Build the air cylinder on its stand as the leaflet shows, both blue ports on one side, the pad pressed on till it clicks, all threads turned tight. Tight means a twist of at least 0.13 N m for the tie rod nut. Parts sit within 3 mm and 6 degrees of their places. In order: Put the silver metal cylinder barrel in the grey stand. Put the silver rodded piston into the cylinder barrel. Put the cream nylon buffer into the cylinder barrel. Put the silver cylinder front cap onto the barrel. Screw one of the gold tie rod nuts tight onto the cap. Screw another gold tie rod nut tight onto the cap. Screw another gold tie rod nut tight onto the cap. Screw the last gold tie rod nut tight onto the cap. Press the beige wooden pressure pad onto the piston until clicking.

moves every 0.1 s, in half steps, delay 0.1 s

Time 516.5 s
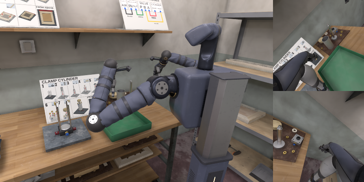C522 R546602587500600500476500597096t515488623i521606624m504606625r487607622l472604602e630573553 L465603500500600500524500403096t515512623i521394624m504394625r487393622l472396602e459608419

hold
R500496500 L500496500
R500484500e500484500 L500484500e500484500
R500468500e500468500 L500468500e502468500
R500456500e500456500 L502456498e500456500
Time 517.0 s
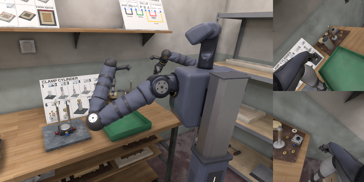C522 R546599587500600500476500597096t515488623i521606624m504606625r487607622l472604602e630572553 L465600500500600500524500403096t515512623i521394624m504394625r487393622l472396602e458607419

R502448498e500452500 L502448498e496452502
R502448498e500454500 L500450500e496452504
R500454500e500456500 L500456500e498456502
R500462500e500460500 L500460500e500460500
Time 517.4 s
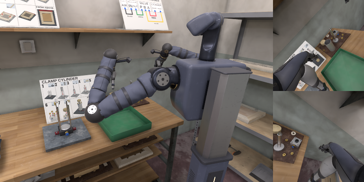C522 R546588587500600500476500597096t515488623i521606624m504606625r487607622l472604602e630562553 L465590500500600500524500403096t515512623i521394624m504394625r487393622l472396602e458596419

R500462500e500460500 L500460500e500460500
R500462500e500462500 L500460500e500460500
R500460500e500462500 L502462500e500462500
R500464500e500464500 L502464500e502464498
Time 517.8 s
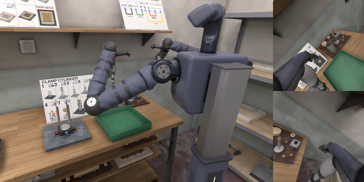C522 R546579587500600500476500597096t515488623i521606624m504606625r487607622l472604602e630553553 L465581500500600500524500403096t515512623i521394624m504394625r487393622l472396602e458587419

R500470500e502466500 L500470500e506468496
R500482500e502478500 L500482500e506480496
hold
L500500500
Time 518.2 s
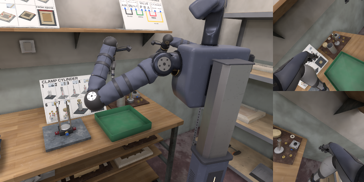C522 R546574587500600500476500597096t515488623i521606624m504606625r487607622l472604602e630546553 L465575500500600500524500403096t515512623i521394624m504394625r487393622l472396602e459581419

hold
R500498500
hold
R510498494 L502494506t500496501i500505501m500505500r500505500l500503502
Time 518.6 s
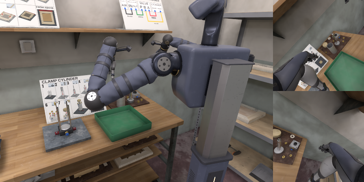C522 R546574587500600500476500597096t515488623i521606624m504606625r487607622l472604602e630546553 L465576500500600500524500403096t515512623i521394624m504394625r487393622l472396602e459581419

R523498489 L503486518
R541500482500502500500 L506490538500502500500t500496501i500506501m500505500r500505500l500503502
R561500473500504500500 L511508565500504500500t500494500i500504500m500505500r500505500l500504502
R576500468500506500500 L514524583500504500500t500494501m500501500
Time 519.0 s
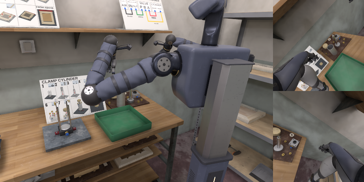C522 R552574584500600500477500597096t515488623i521606624m504606625r487607622l472604602e635547553 L466574506500600500523500403093t515508624i521401626m504399625r488399622l472399604e456576421

R580500466498506500500 L514536591502504500500t500480502i500509501m500505500r500503500
R574502466498504500500 L514542587502504500500t500494501i500503501m500502500
R559500471 L510542579t500486501i500508501m500506500
R549500476498504498500 L507542572502502500500t500510498i500496499m500499500e496314550
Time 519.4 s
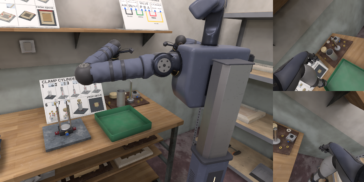C522 R568574577500600500480499598096t515488623i521606624m504606625r487607622l472604602e650548552 L469583525500600499520499402074t515494626i521407626m504404625r488403622l472402606e449554426

R543500480 L508546578502504500500i500495499m500499500e510348583
R537500484500502500500 L516552589
R526500491 L516554593502504498500
R516502495 L514558591502506498500
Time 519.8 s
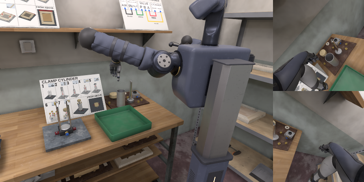C522 R577574572500600501482499598096t515488623i521606624m504606625r487607622l472604602e659548550 L470593543499600499518499402084t515503624i521403626m504403625r488403622l472402606e450519444

L512560583504506500500
L512560575504504500500
R498498498 L511558563502504498500
L508556548
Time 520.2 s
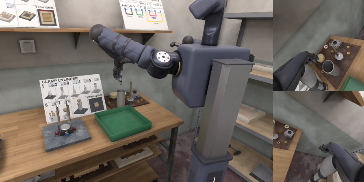C522 R579574572500600500482500598096t515488623i521606624m504606625r487607622l472604602e661549550 L473606560500600499514499401085t515503624i521403626m504403625r488403622l472402606e455516468

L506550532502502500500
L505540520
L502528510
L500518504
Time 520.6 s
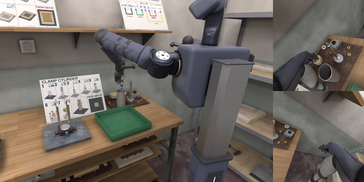C522 R579574572500600500482500598096t515488623i521606624m504606625r487607622l472604602e661549550 L474616567500600500513500401085t515503624i521403626m504403625r488403622l472402606e458521479

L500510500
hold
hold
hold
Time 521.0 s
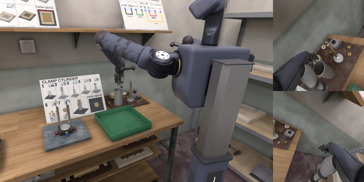C522 R579574572500600500482500598096t515488623i521606624m504606625r487607622l472604602e661549550 L474618567500600500513500401085t515503624i521403626m504403625r488403622l472402606e458523480

hold
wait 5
L492496510
L483492519
L475490527
